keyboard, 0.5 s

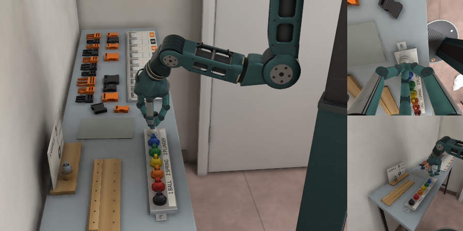R -58 681 1113, -1 100 0, 80 1 -60, 0, tips 0 -7 152, 6 3 153, -6 4 152. Base. Camera 738, 0 51 86, 100 0 0

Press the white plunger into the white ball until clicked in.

> a1 r7 index -1 -1 0
